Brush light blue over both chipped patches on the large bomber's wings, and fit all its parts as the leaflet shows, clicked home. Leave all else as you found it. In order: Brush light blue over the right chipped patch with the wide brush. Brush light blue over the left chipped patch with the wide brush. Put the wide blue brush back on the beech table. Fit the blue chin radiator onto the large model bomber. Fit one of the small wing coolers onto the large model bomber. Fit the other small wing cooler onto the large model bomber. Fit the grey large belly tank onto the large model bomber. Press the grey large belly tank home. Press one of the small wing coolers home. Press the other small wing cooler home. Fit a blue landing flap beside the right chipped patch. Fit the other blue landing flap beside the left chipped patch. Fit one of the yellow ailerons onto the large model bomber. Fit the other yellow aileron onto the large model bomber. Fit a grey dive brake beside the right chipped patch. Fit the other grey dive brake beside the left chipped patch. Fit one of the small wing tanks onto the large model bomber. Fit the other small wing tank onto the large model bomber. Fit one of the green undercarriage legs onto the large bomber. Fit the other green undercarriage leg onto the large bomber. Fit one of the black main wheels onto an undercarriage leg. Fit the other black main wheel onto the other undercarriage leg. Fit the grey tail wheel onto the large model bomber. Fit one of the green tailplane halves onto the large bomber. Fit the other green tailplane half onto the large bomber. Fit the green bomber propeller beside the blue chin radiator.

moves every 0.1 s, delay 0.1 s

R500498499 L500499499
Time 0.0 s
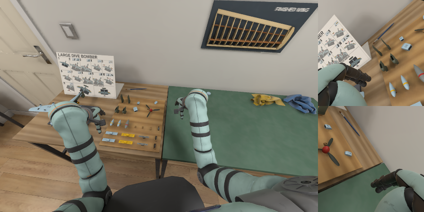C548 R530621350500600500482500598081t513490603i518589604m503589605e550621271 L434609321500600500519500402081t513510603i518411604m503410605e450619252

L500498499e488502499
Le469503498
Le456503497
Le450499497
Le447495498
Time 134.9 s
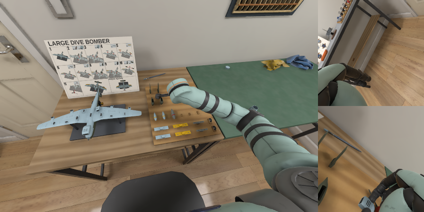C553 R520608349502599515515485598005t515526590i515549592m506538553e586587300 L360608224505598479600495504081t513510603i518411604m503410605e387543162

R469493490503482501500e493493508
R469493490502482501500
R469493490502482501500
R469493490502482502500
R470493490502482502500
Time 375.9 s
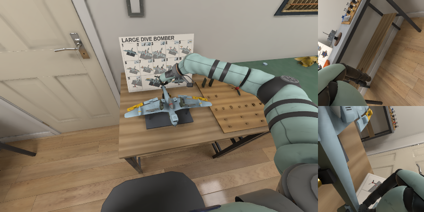C553 R508604368490590543401496485002t512528605i513547606m506538553e592557310 L360608224505598479600495504081t513510603i518411604m503410605e386543162

Rt500498500i500503500
Rt500495499i499507499m500500501
Rt500493499i499509499m500501503
Rt500495499m500499504
Ri500504500m500498507
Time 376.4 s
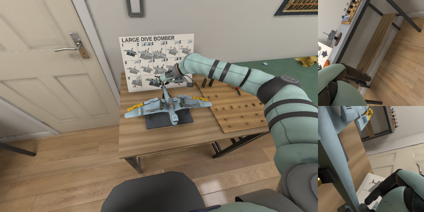C553 R508604368490590542401496485011t512523605i513554605m506538554e592557309 L360608224505598479600495504081t513510603i518411604m503410605e387543162

Rt501500500m500499504
R501495499m499501503
R501491499m499500502
R500488499m500500502
R500486499
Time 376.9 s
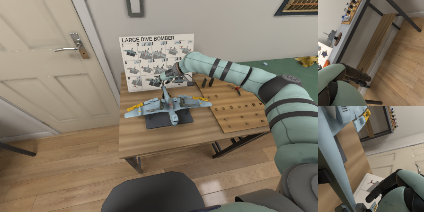C553 R508601368490590543401496485013t513522604i513557605m505537560e592556309 L360608224505598479600495504081t513510603i518411604m503410605e387543162

R501486499m500500502
R501487499
R501492499
hold
R501498499
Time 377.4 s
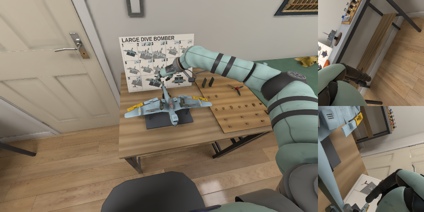C553 R508596368490590543401496485013t513522604i513557605m505537562e592553310 L360608224505598479600495504081t513510603i518411604m503410605e387543162

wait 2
R501499499t500497501i500504502m500500504
Rt499487502i500515502m499503518
Rt500476500i503524500m498522536
Rt500472498i506526497m499544538
Rt500478497i506519497m501545526
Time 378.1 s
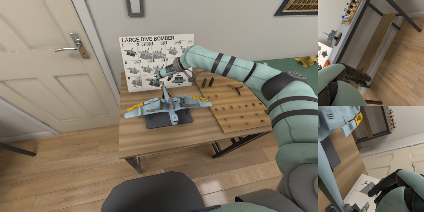C553 R508596368490590543401496485040t512507606i514575607m504544589e592553310 L360608224505598479600495504081t513510603i518411604m503410605e387543162

Rm502535509
Ri502504499m502518500
hold
hold
R511499502501500500500t500502501i501495501m500497500
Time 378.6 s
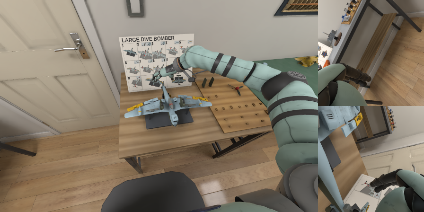C553 R508596368490590543401496485081t512490603i520589604m506589605e592553310 L360608224505598479600495504081t513510603i518411604m503410605e387543162

R523499506502499500500t500508501i500489501m500491500
R535499509503499500500t500511501i500485501m500487500
R544499511504499500500t501512501i500488500m500488500
R549498512504499500500i500488500m500488500
R552499513504499500500t500506499i500488500m500488500e520500485
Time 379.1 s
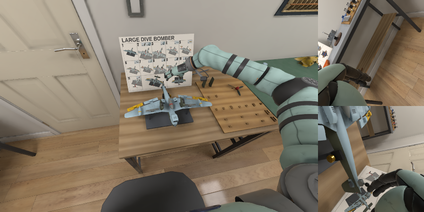C553 R525596372489588547401497483061t513501606i520574605m506576605e600555305 L360608224505598479600495504081t513510603i518411604m503410605e387543162

R552499514505500500500t500503498i500488500m500488500
R552499514505500500500t500507499i500488500m500488500
R552500514505499500500t500511500i500492500m500488500
R552499514505499500500t500512500i500495500m500495500
R551499514504499499500t500512500i500496500m500495500
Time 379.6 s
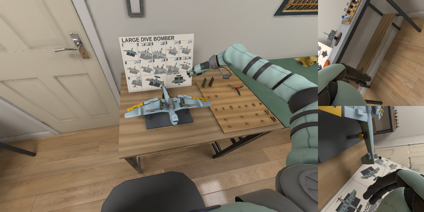C553 R553596381488583554402498482034t513511605i520557605m506558605e609556298 L360608224505598479600495504081t513510603i518411604m503410605e386543162

R550501513504500499500t500511500
R542510511504500500500t500502499i500497499m500496499e499506500
R532518508503500500500t500501500i500499500m500499500
R518521504502500499500t499500500
R506519501t500505499i500499500m500499500
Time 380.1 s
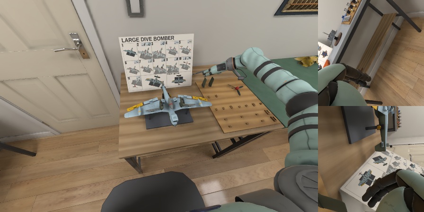C553 R576602387487580559402499480021t513520604i520554605m506554605e609560296 L360608224505598479600496504081t513510603i518411604m503410605e386543162

R501511499t500502500i500501500m500500501
Rt500502500i500499500m500499500
Rt500505499i500498499m500498499
Rt500501500i500501500m500501500
R499499500m500501500
